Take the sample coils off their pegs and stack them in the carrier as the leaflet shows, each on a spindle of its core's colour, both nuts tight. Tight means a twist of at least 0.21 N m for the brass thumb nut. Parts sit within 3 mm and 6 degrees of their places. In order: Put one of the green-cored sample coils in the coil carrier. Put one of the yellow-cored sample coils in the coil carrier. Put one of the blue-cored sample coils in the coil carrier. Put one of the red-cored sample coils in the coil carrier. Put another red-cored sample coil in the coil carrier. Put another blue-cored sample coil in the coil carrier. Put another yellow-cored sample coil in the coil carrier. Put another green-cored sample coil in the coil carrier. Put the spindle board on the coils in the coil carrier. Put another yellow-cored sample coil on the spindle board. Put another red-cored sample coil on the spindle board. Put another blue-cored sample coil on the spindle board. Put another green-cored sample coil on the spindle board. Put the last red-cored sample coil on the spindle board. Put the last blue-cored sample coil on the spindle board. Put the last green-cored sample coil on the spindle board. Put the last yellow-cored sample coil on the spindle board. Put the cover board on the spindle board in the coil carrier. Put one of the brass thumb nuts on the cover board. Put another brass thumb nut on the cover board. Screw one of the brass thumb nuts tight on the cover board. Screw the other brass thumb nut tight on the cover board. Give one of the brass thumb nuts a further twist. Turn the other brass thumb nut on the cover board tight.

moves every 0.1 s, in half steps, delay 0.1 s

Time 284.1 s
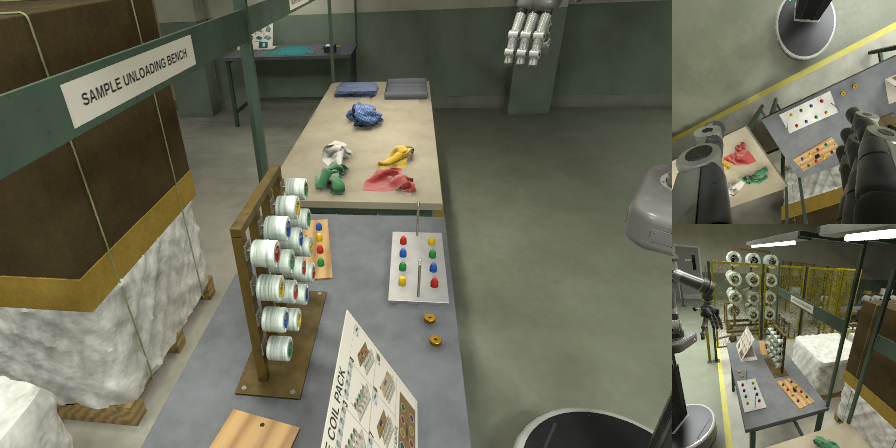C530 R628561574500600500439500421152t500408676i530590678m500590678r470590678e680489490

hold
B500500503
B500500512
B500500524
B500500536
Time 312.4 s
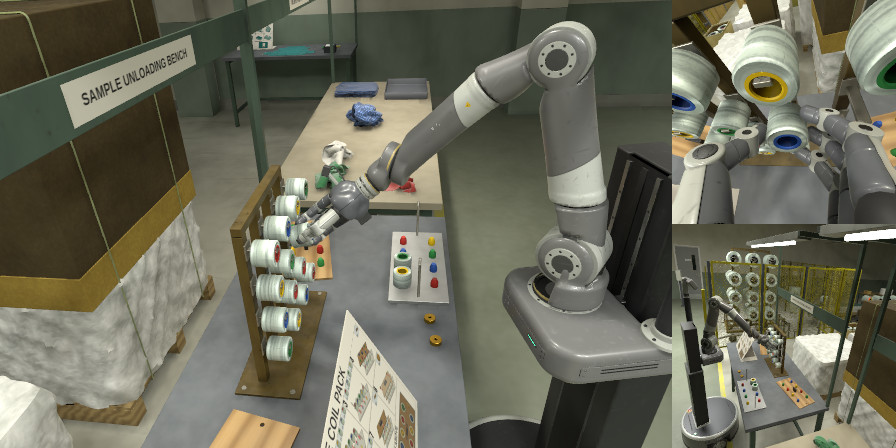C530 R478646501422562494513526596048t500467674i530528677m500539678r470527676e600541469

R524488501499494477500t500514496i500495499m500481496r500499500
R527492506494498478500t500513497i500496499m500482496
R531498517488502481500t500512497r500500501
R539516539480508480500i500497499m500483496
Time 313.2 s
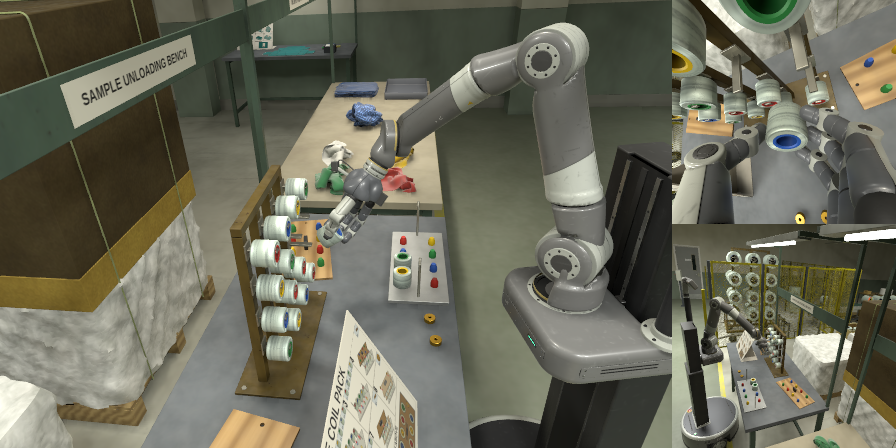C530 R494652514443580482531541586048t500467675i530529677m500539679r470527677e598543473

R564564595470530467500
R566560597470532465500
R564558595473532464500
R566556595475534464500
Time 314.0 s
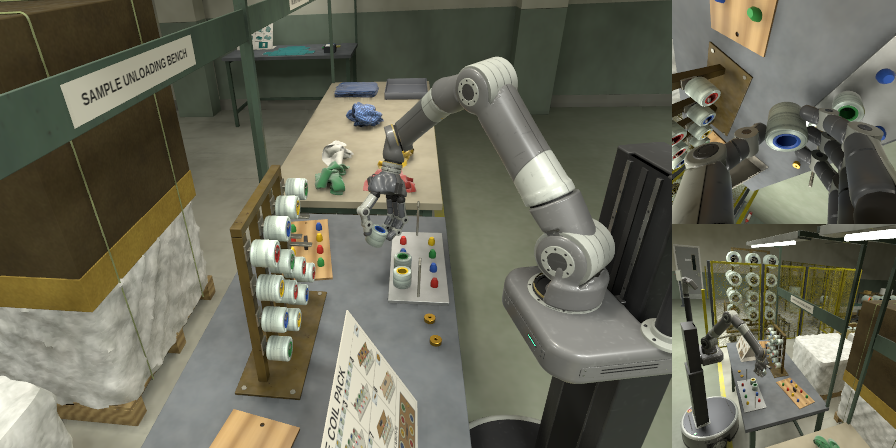C530 R525678555475590463585538536049t500466675i530529677m500539679r470528677e579563506

R573552590482540460500
R567554583482540458500t500509498i500498499m500485497
R557556571486538460500
R538552546489528471500
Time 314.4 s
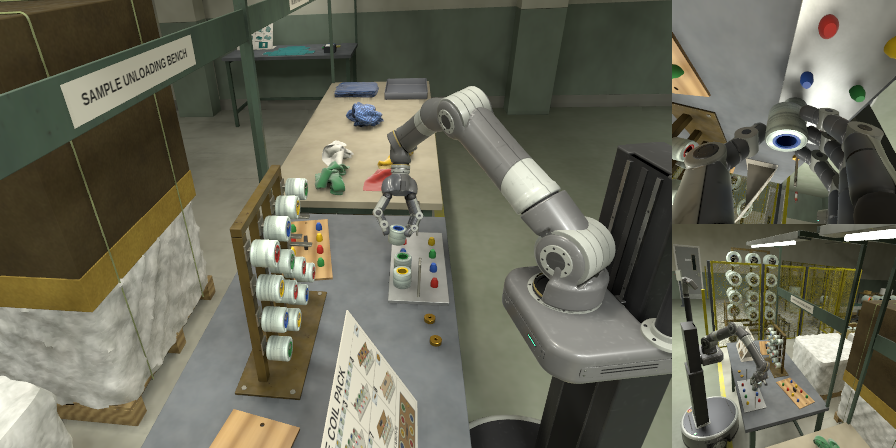C530 R543692577492588453600508498049t500466675i530529677m500538679r470528677e573582523

R518544522495516485500t500510498
R505526505499508494500
R500508500
hold
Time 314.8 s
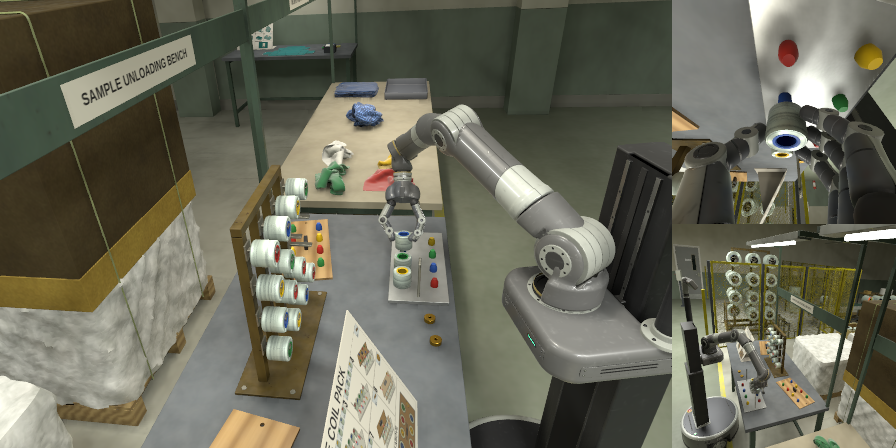C530 R547700581496586450599497486049t500466676i530529677m500538679r470528677e571595530

hold
hold
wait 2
R498498498
hold
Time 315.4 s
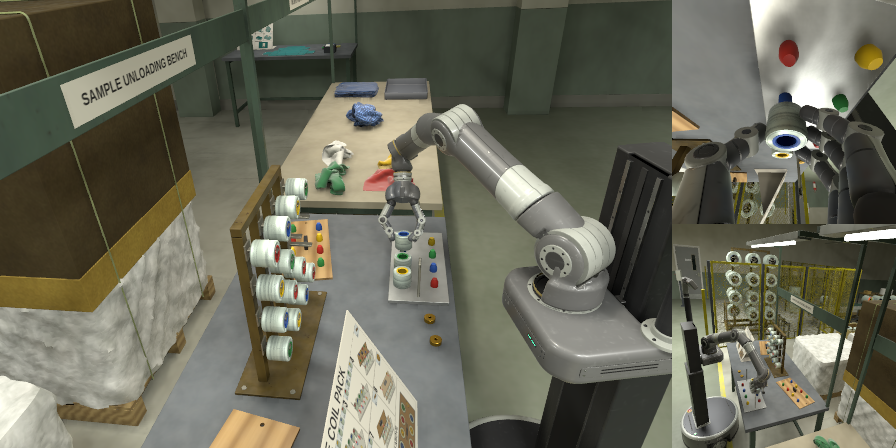C530 R547700581496587450599497486049t500466676i530529677m500538679r470528677e571595530

hold
hold
R500510502
R500522502502500500500
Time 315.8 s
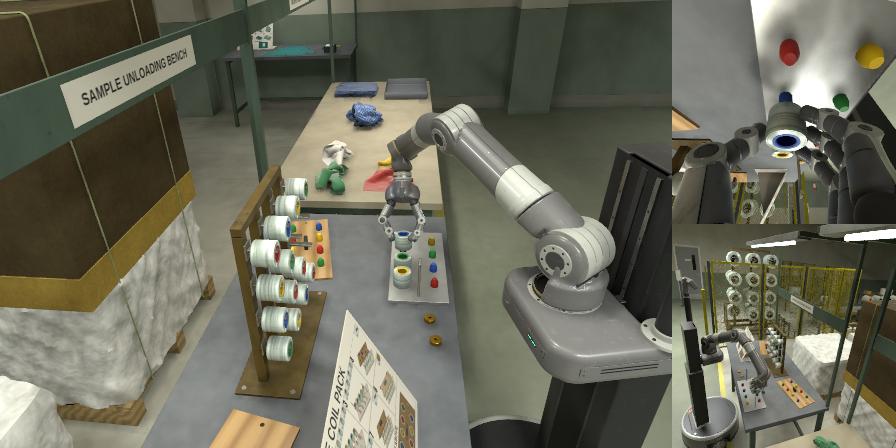C530 R547700581496587450599497486049t500466676i530529677m500538679r470528677e571595530

R498530500
R500528500
R500524500
R500520498
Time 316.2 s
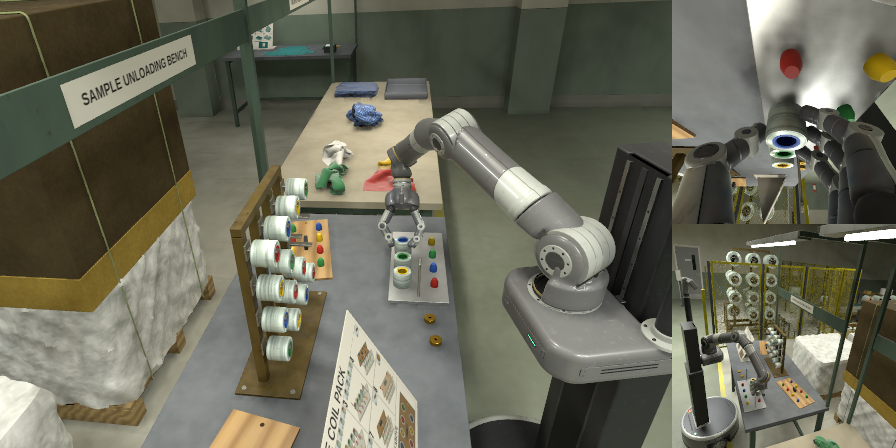C530 R546706581496587451599497486049t500466676i530528677m500538679r470528677e570598531

R500512498
hold
hold
R500502500t500505499i500499500m500493499
Rt500501500i500499500m500499500
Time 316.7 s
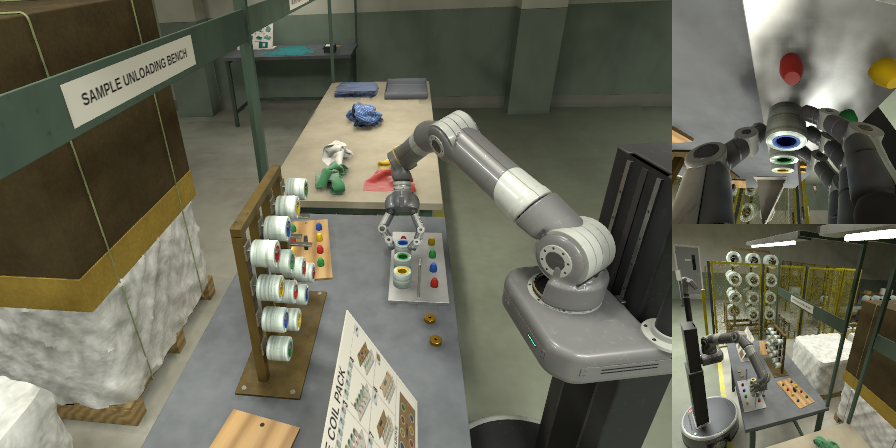C530 R546708581496587451599497486049t500466676i530529677m500538679r470528677e570599531

Rt500498500i500502500m500501500r500502500
R500498500t500497500i500503500m500503500r500503500
R500480498t500496500i500504500m500504500r500504500
R502458498t500491500i500511501m500507500r500511501
R501438496502496502500t500491500i500512501r500513501e515460489
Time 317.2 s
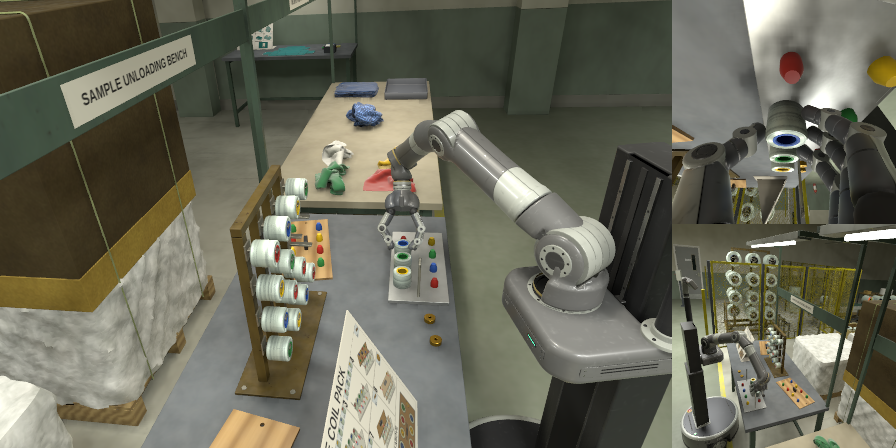C530 R546708581496587451599497486054t500464676i530531677m500541679r470530677e570598531

R494424489503492507500m500502499
R475420464505480517500m500498499
R450426437508466530500i500502500
R434442415513458537500m500499500
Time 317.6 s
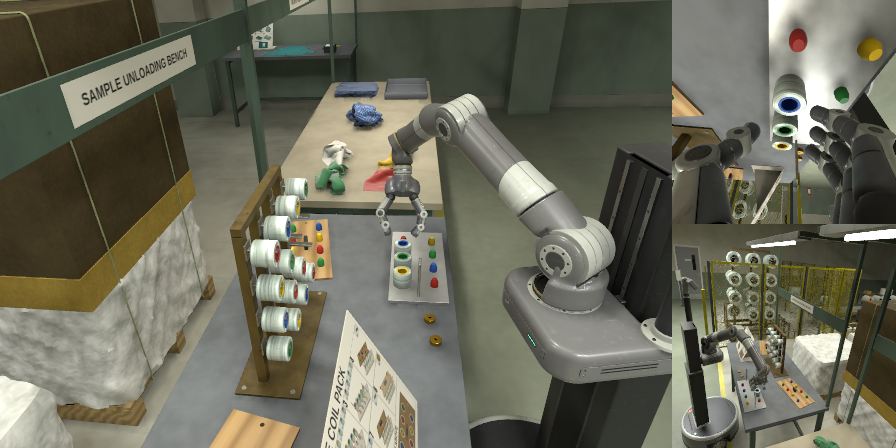C530 R544691578493588453600505494067t500455676i530542678m500545678r470543678e573585525

R427456406516456540500t500499500i500501500
R424466401517458538500
R423472399519458539500
R425478397521458539500
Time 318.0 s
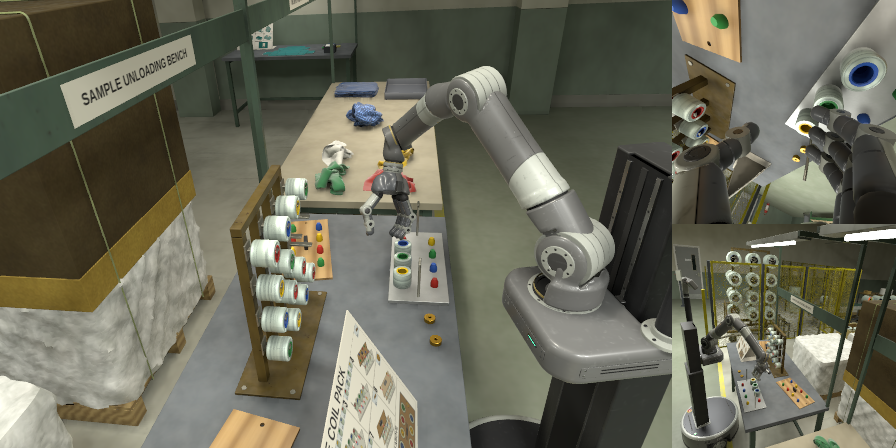C530 R528681558481590460591532528067t500454676i530543678m500544678r470543678e576567509

R427478395523460539500
R425478395525462538500
R425478395527462536500
R425476395529462537500
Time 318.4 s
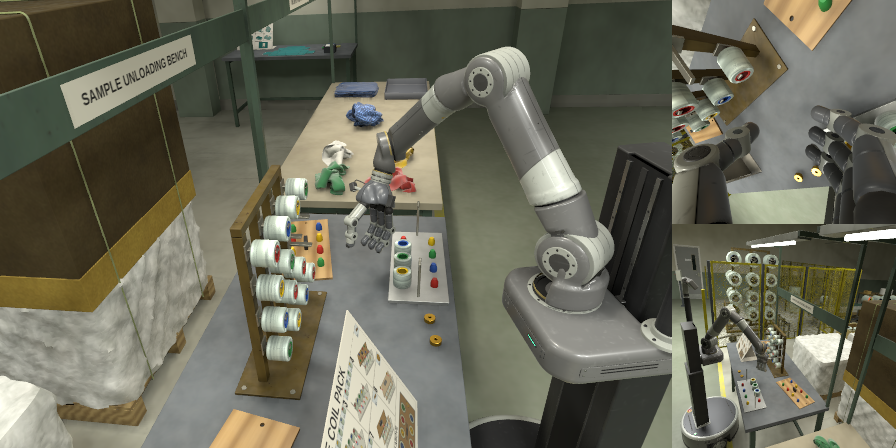C530 R510676535466589468564546561067t500454676i530543678m500544678r470543678e582555495

R427474397532464535500
R431472400534466531500
R433472407535468530500
R443480429532474525500
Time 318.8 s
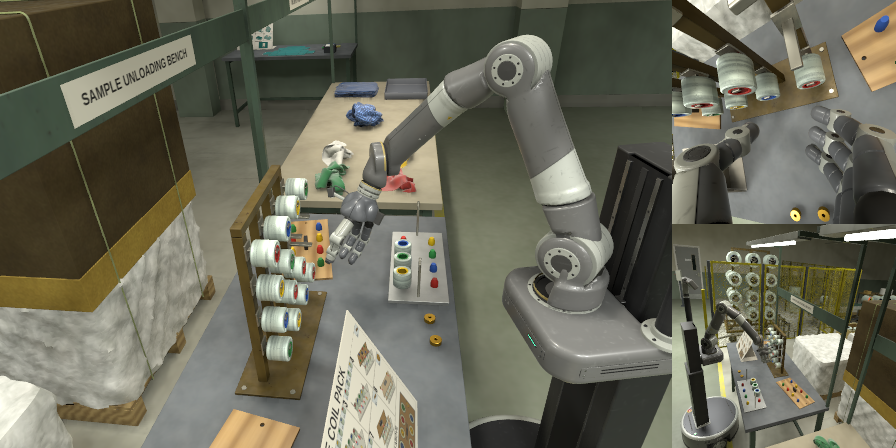C530 R494670512452585478531540586067t500454676i530543678m500544678r470543678e587548483

R454492454525482519500e508494491
R462504478514494519500e505502515
R470510496506502522500e505508536
R477510501502506521500e508512542
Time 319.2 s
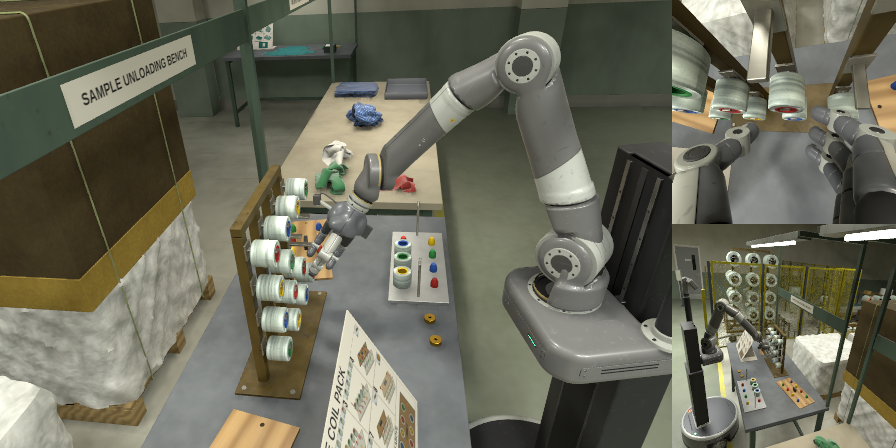C530 R482668501441580487513525596067t500454676i530543678m500544678r470543678e589546480

R481508504500506518500
R481506504501506516500
R481504502501506516500
R481506502501504516500
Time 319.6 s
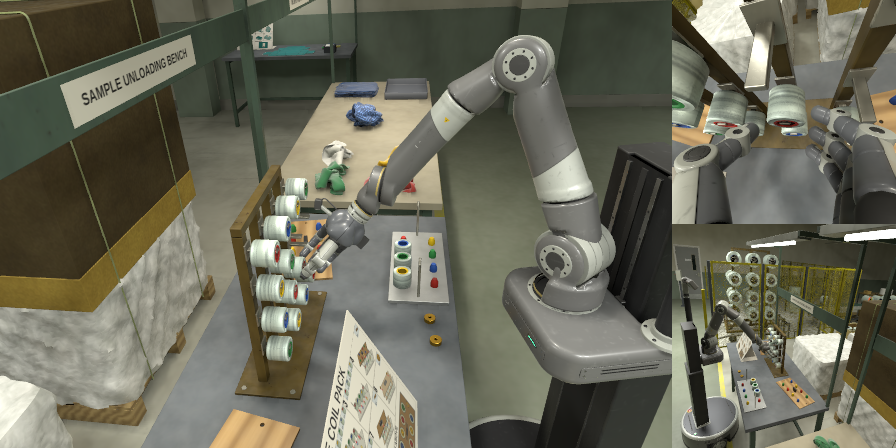C530 R478670501431572491513525596067t500454676i530543678m500544678r470543678e591549488

R479504502501504516500e476506497
R479504502501504516500e470506488
R479502502503504517500e471506490
R487502503502504511500
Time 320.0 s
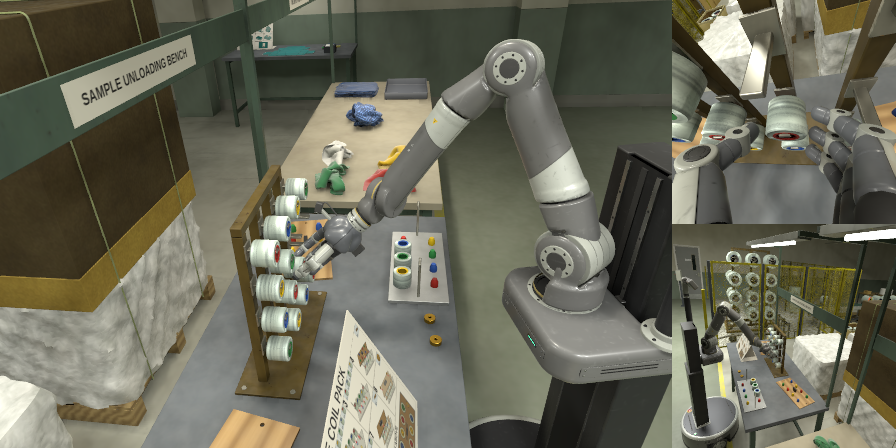C530 R474671501424564493513526596067t500454676i530543678m500544678r470543678e586551489

R495500503
hold
hold
R500498500t500504500i500496500m500496500r500496500
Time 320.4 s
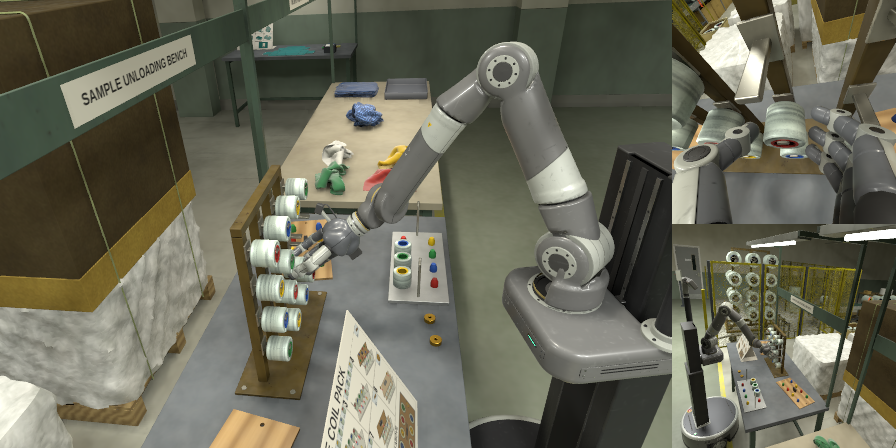C530 R471671502420559495513526596067t500454676i530543678m500544678r470543678e584551488

Rt500512500i500488500m500488500r500488500
R500498500m500488500
R500496500t500501500i500500501m500499500r500500501
Rt500504499i500501500m500499499r500501500
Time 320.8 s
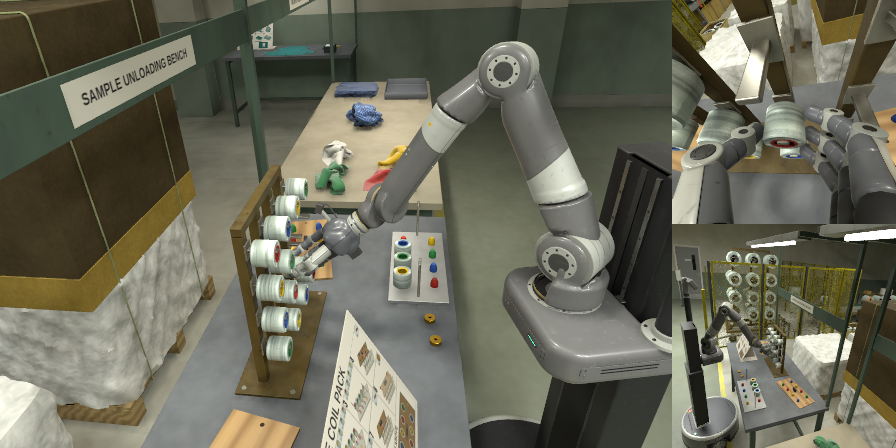C530 R471671502420559495513526596051t500462676i530535678m500537678r470535678e584551488

R500496498t500512497i500497499m500493498r500497499
R507492497501498496500t500521493i500490497m500488497r500490497
R513488498500498492500t500519494i500490498m500488498r500490498
R518488500498496487500t500520494i500490498m500481496r500489498
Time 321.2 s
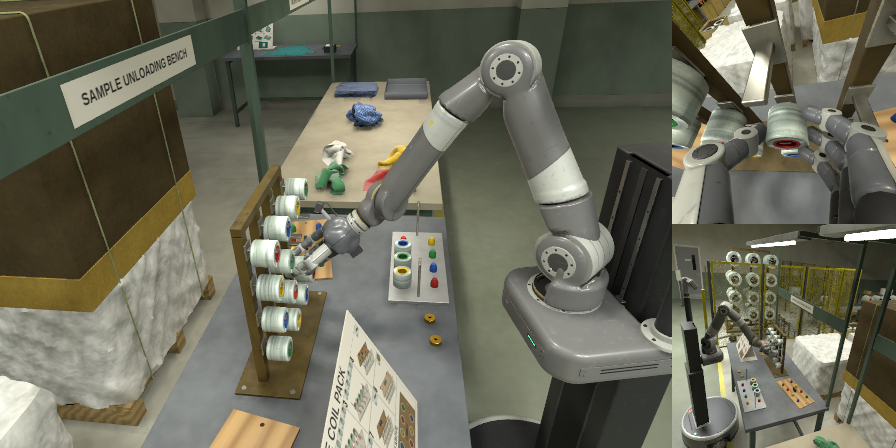C530 R472670502421561494513526596048t500467674i530531677m500539678r470532677e585550488

R521492498497494483500t500518495i500492499m500480496
R520492500497496483500
R520492500499496484500t500518495r500492498
R518492500499496485500i500494499m500482497
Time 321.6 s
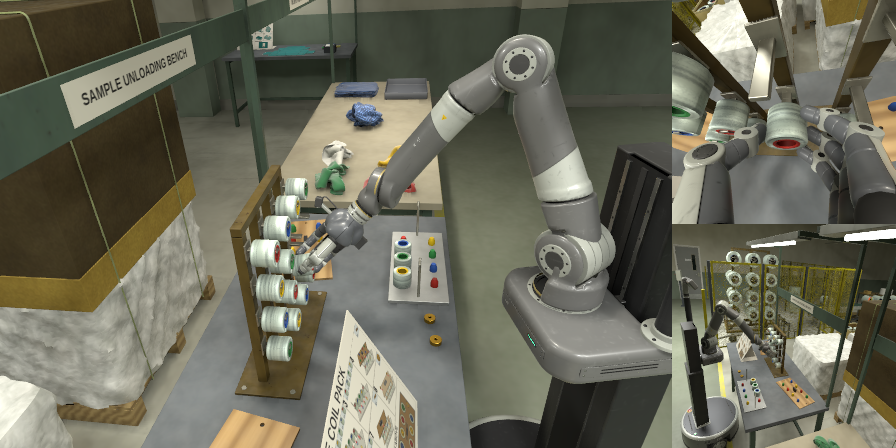C530 R477668501429570491513526596048t500467675i530529677m500538678r470530677e591548488

R518492502497496485500t500517496i500495499m500483497r500493499e495490464
R522492500496494481500t500516496
R527488499498494479500i500496499r500494499
R531486506502492480500t500515496m500484496
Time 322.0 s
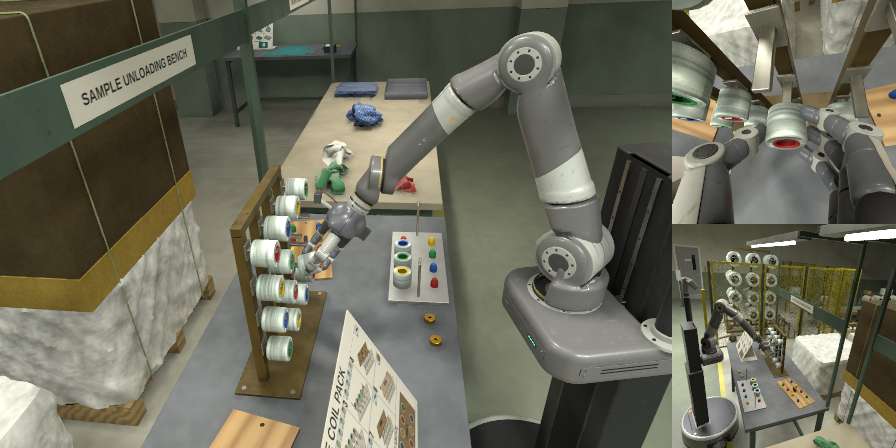C530 R481667501437577487513526596048t500467675i530529677m500538679r470531677e591546481

R541492519508486479500t500514496
R553508541515480478500t500514497i500497499m500485497r500495499
R565524564519474477500t500513497
R569534581522470474500
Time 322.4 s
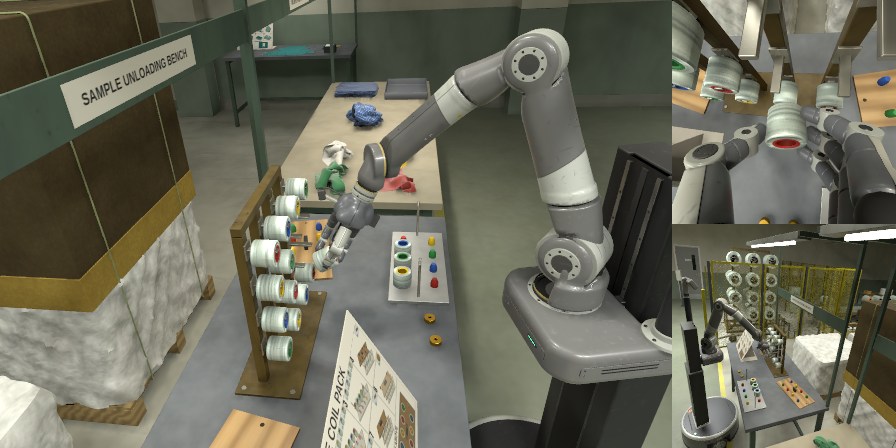C530 R490666506451586487507519598048t500466675i530529677m500538679r470531677e592545477

R570538590522470472500
R569540594522470470500
R568540597522470470500
R566536599522470470500
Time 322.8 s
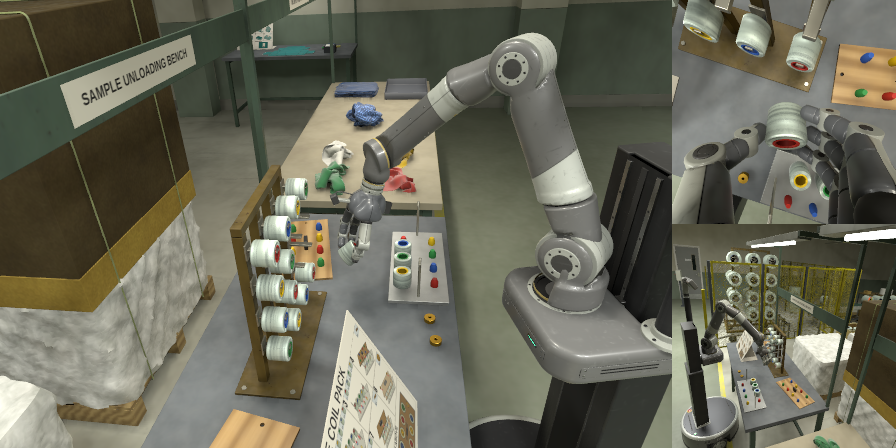C530 R508675528475597494484502599048t500466675i530529677m500538679r470531677e588547482

R563534601523470468500
R561534602523472468500
R561532602523472468500
R561528602523472468500
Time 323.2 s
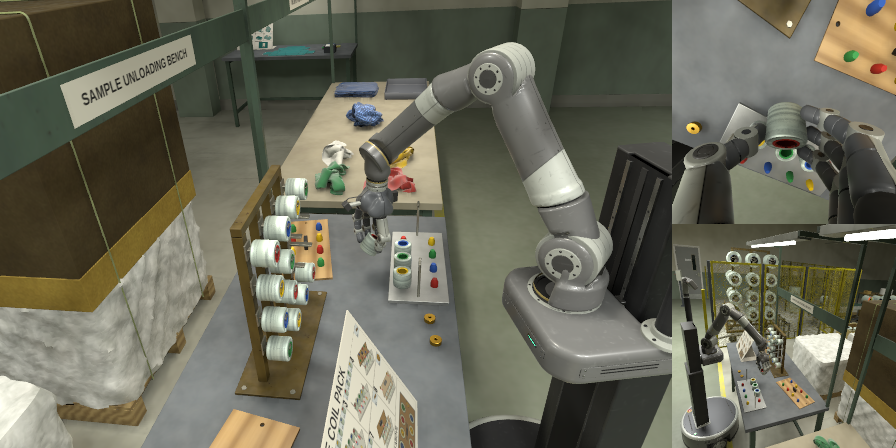C530 R523683550497600507463493592049t500466675i530529677m500538679r470531677e581553489

R559526604523472468500
R558526606523472468500
R558526606523470466500
R556526605526470464500
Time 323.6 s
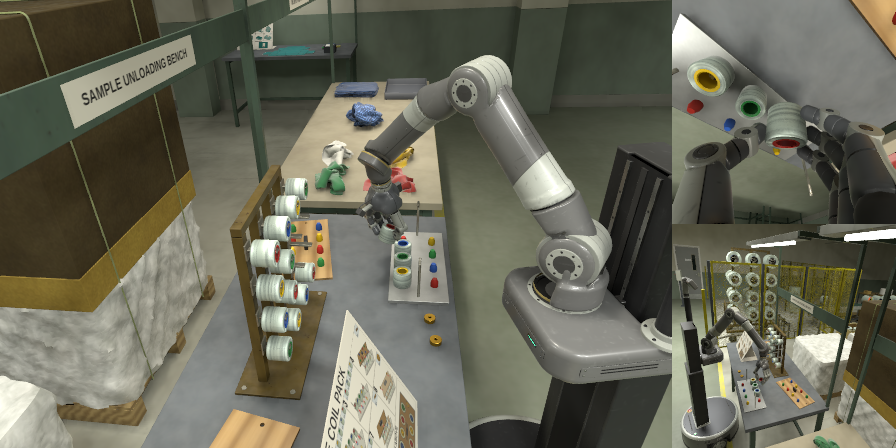C530 R537688574518595524442490581049t500466675i530529677m500538679r470531677e572560495

R553530599526470464500e449546518
R544534586523472468500
R534538564520476473500
R516540532514484482500
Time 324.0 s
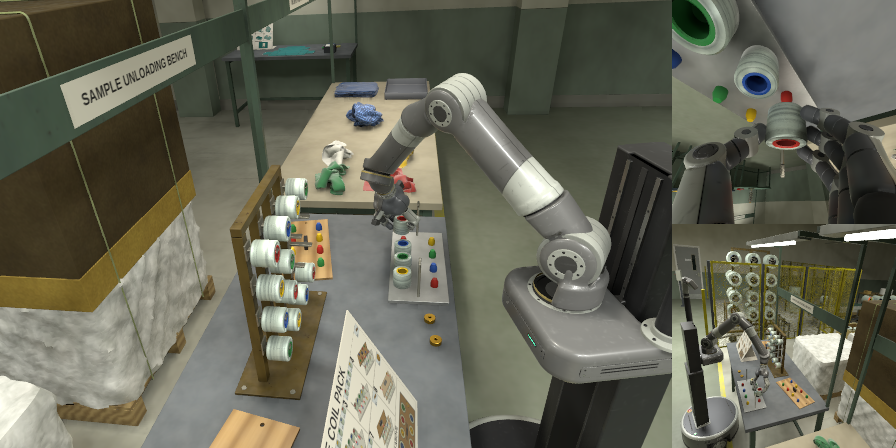C530 R548694595533583545425495565049t500466675i530529677m500538679r470531677e562569499

R504532509508492491500
R502516500
hold
hold
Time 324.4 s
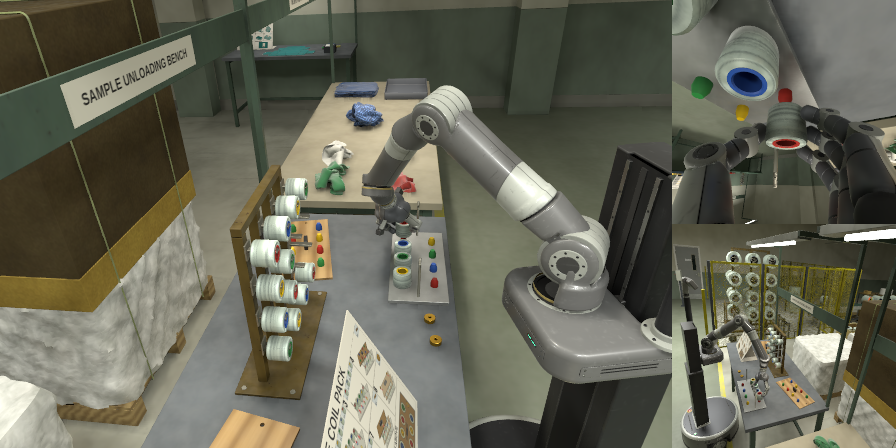C530 R550700598535579550421496561049t500466675i530529677m500538679r470531677e556576499

hold
R500512500496500501500
R500522500491500502500
R502528500
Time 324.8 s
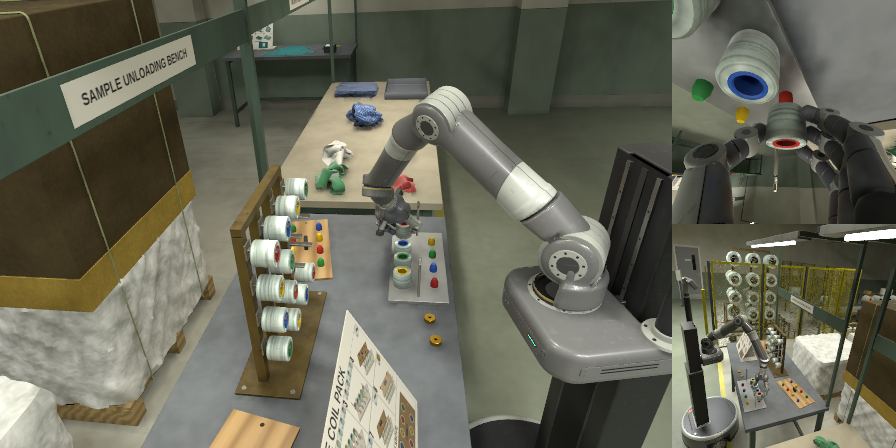C530 R550701598535579550421497561049t500466675i530529677m500538679r470531677e556576500

R500530498
R498526498
R500520500
R502510500
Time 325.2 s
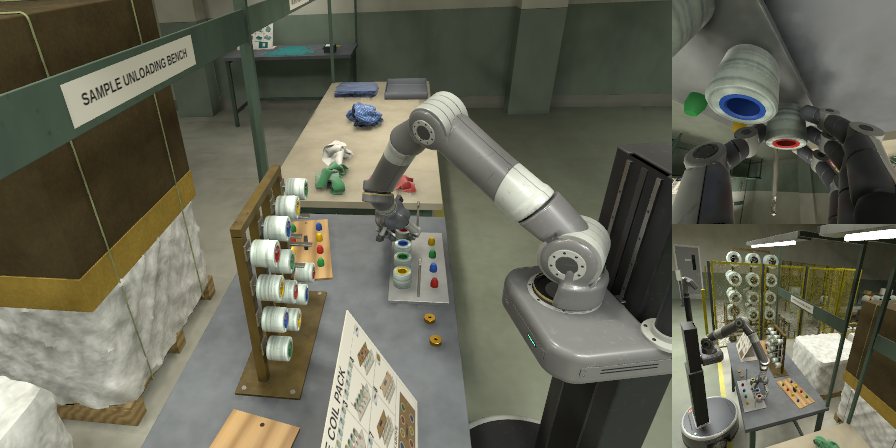C530 R550708598535581548421498561049t500466675i530529677m500538679r470531677e555580503

hold
hold
R500502500t500506499i500499500m500493499r500498500
Rt500500499i500499500m500499500r500500501
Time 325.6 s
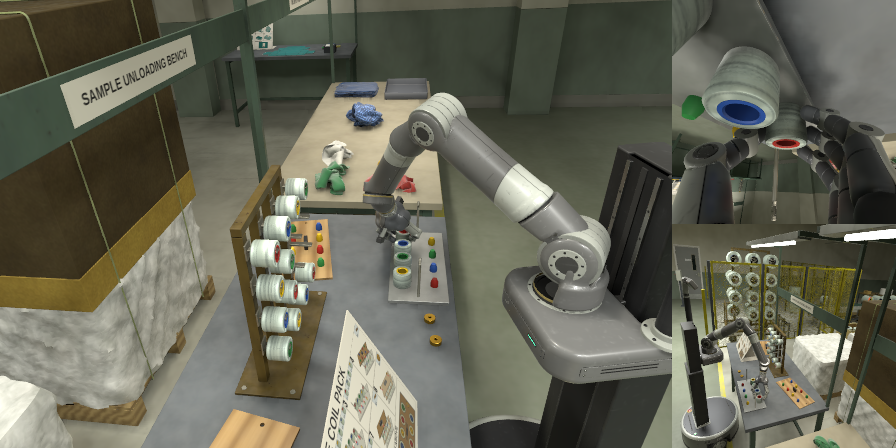C530 R550708598535581548421498561049t500466675i530529677m500538679r470531677e554580503

Rt500498500i500502500m500501500r500501500
R500496500t500497500i500503500m500503500r500502500
R500480500t500497500i500504500m500504500r500504499
R498462500t500492500i500510500m500507499r500510499
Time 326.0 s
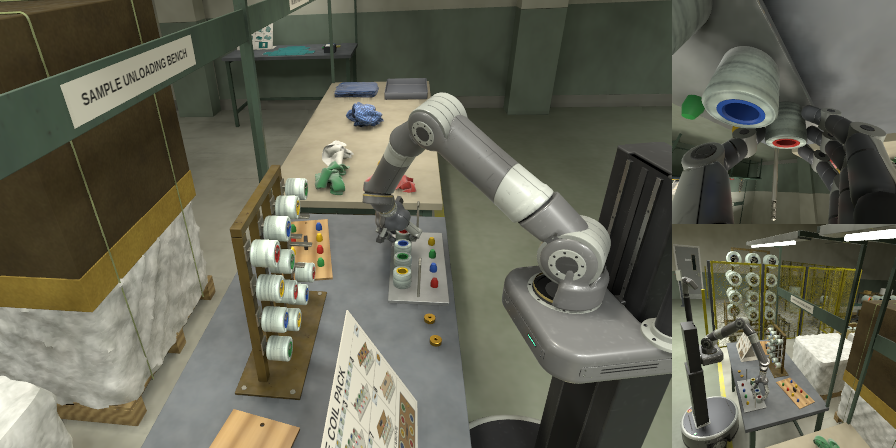C530 R550708598535581548421498561054t500463675i530532677m500541679r470533678e554580503

R495442495t500491501i500511501r500510500
R491428486498502502500m500501500
R478430459492512509500i500505501m500499500r500504501
R465442430487520516500t500498500
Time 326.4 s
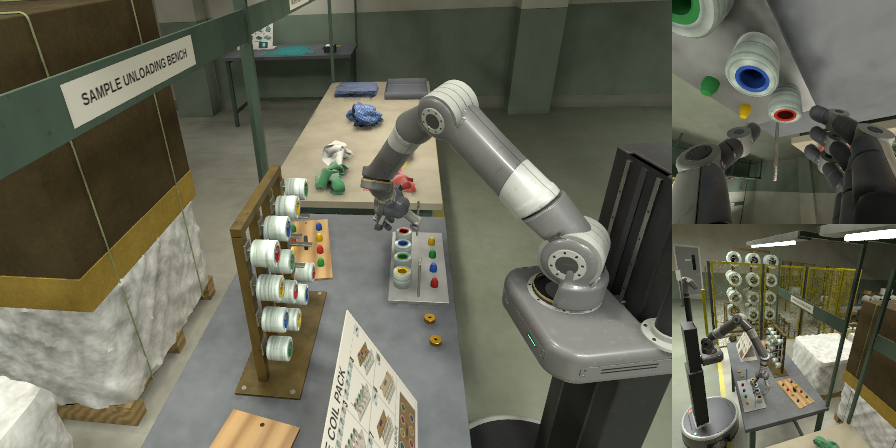C530 R548697596534581547421498561067t500456676i530542678m500546678r470542678e559573500

R456456407486522520500
R450466396484526519500
R447472389481528521500
R445476389481526523500
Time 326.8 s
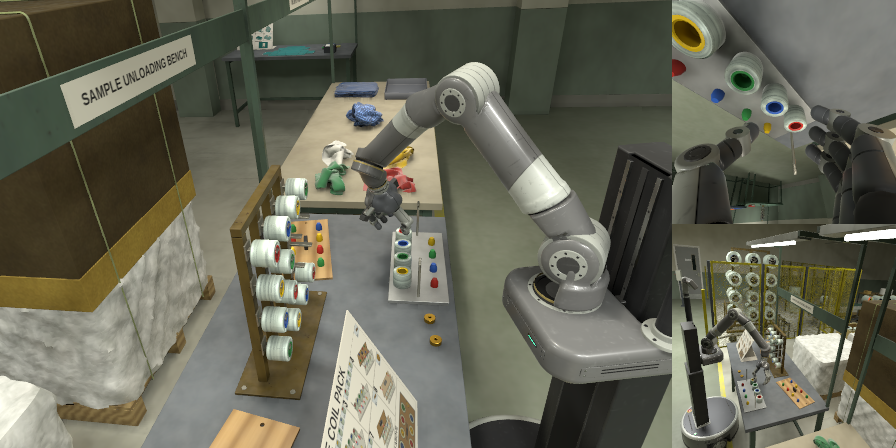C530 R537685574528591532435494575067t500454676i530543678m500545678r470544678e566563492

R447480389481526523500
R445480389481528523500e531474480
R445480389481528523500
R447480389481526523500
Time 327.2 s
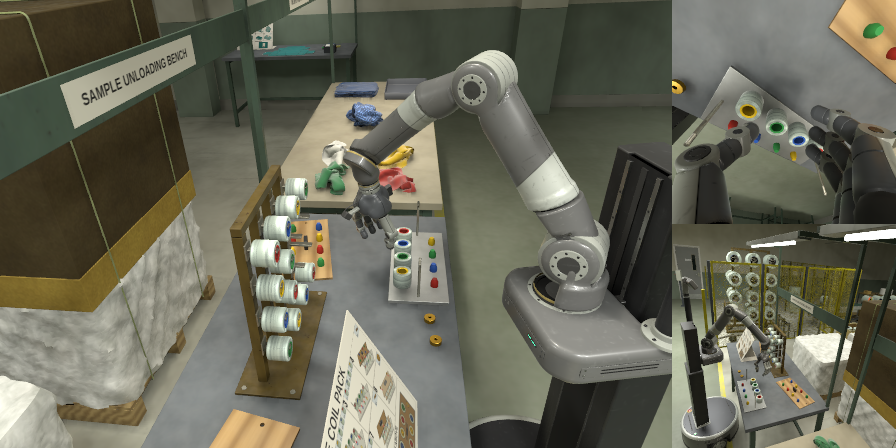C530 R525681550516597516452494588067t500454676i530543678m500545678r470544678e572556485

R445480389481526523500
R445480389481528525500
R445480389481528525500
R445478391481528525500
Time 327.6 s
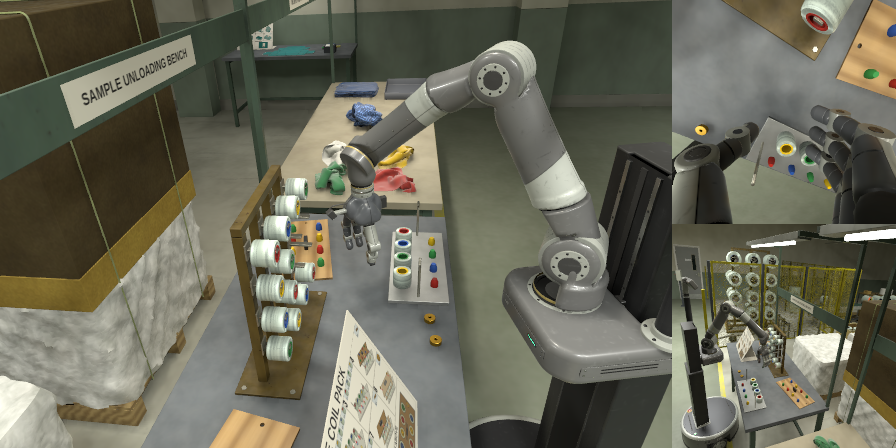C530 R513676525500600502471498596067t500454676i530543678m500545678r470544678e578550479

R443478390479528524500
R443478390479528524500
R440476392480528527500
R438476392480528527500
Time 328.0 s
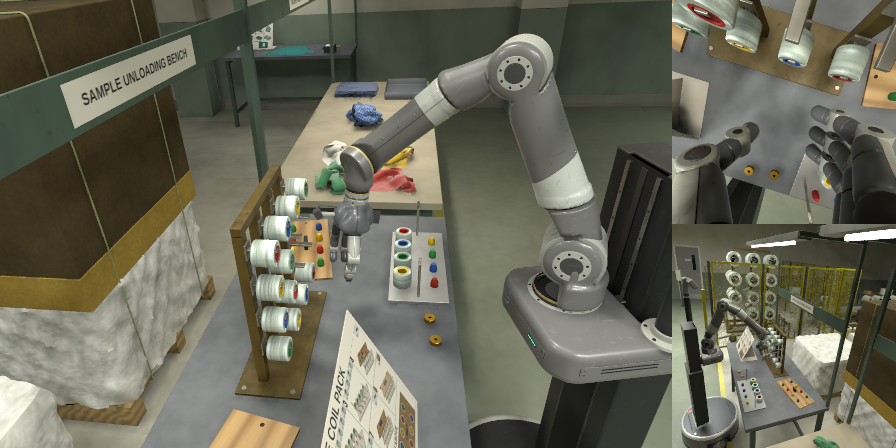C530 R499671501481598490491508599067t500454676i530543678m500545678r470544678e584547473

R437478397480530527500
R437484410480528527500
R444496435485524523500
R451506461490518520500
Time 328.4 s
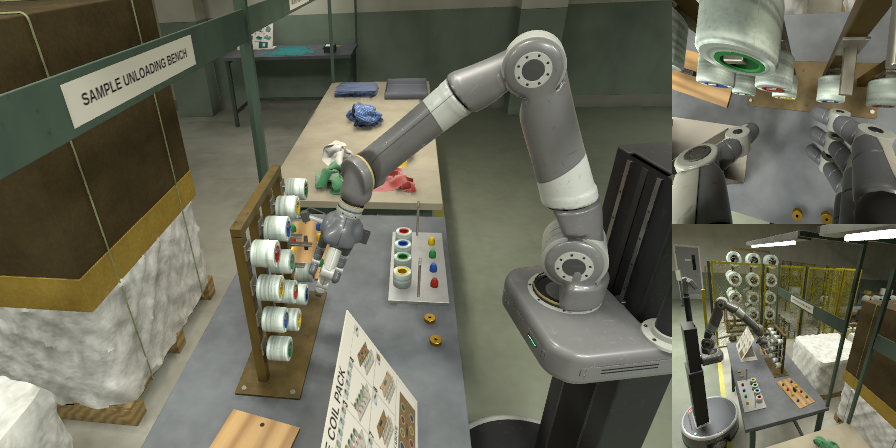C530 R487667482462591484507520598067t500454676i530543678m500545678r470544678e587544467

R459514479494512521500
R468514496499508524500
R477512501501506523500
R479510502502506519500
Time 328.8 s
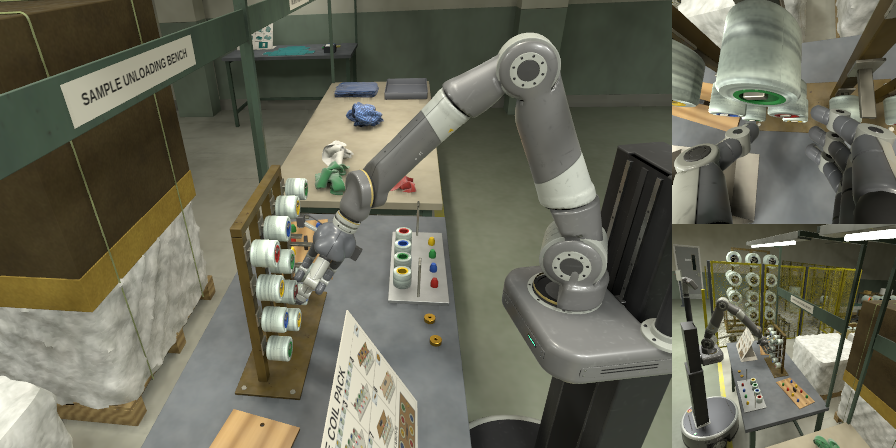C530 R476669476445582485513526596067t500454676i530543678m500545678r470544678e586545469

R481508502503504517500e503510547
R485504503502502513500e506510550
R491502504500502508500e505510544
R494500501501502506500
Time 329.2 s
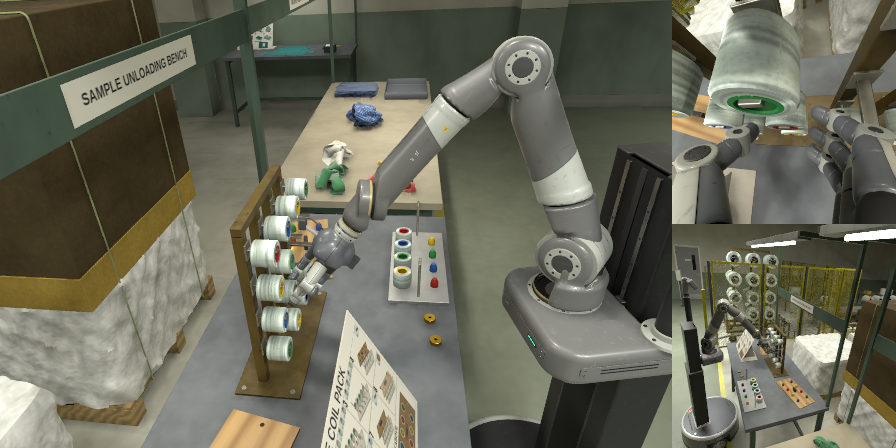C530 R473670477437577488513526596067t500454676i530543678m500545678r470544678e586547478

R495502497499502506500e500504518
R494502499499502506500e494502499
R492502500501502506500e492500490
R489504502500502508500e486500481
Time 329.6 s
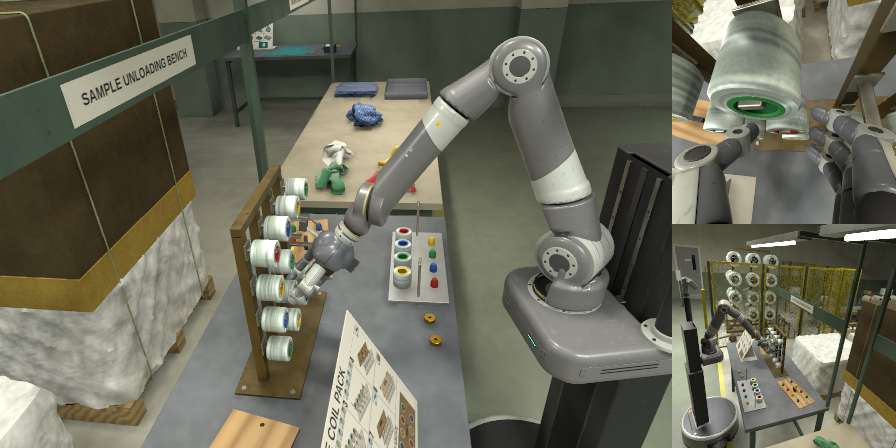C530 R471671477433574489513526596067t500454676i530543678m500545678r470544678e586548482

R485504501500502510500
R483500503503504513500
hold
R497496504
